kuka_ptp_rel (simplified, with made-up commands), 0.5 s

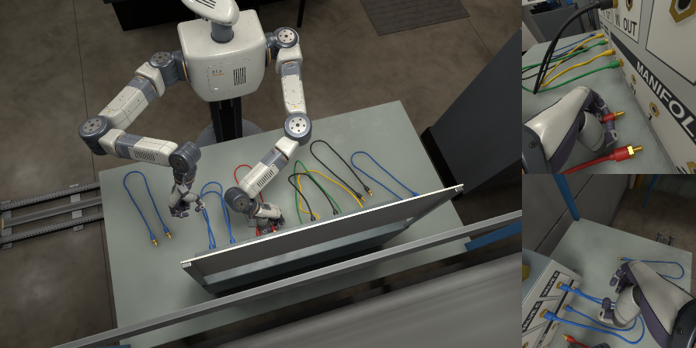R joints 101 46 -81 101 -107 103 -28, 603 -233 214, 44 38 -81, 4 -91 -41, 14, tips 17 26 106, 17 68 107, 6 43 74, -10 40 66, -22 39 59. L joints 83 -5 -100 55 -128 104 -16, 668 25 -3, 45 4 -89, 8 -100 0, 2, tips 18 -33 106, 18 -57 108, 6 -44 67, -10 -40 60, -21 -41 54. Torso joints 652. Base. Camera 983 -146 1350, -37 13 -92, 27 96 2

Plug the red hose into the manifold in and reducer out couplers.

R: PTP_REL {A1 11.60, A2 -22.36, A3 -18.87, A4 -13.65, A5 6.06, A6 0.32, A7 10.81}
R: GRIP(14.6)
L: PTP_REL {A1 10.25, A2 11.09, A3 1.13, A4 22.11, A5 9.88, A6 3.47, A7 11.86}
L: GRIP(0.0)
L: SET_thumb({thumb_x -1.5, thumb_y 8.2, thumb_z 6.1})
L: SET_index({index_x -1.9, index_y -6.1, index_z 5.7})
L: SET_middle({middle_x 0.1, middle_y -1.1, middle_z -4.4})
L: SET_ring({ring_x -0.9, ring_y -1.7, ring_z -3.6})
L: SET_little({little_x -1.1, little_y -1.0, little_z -3.7})
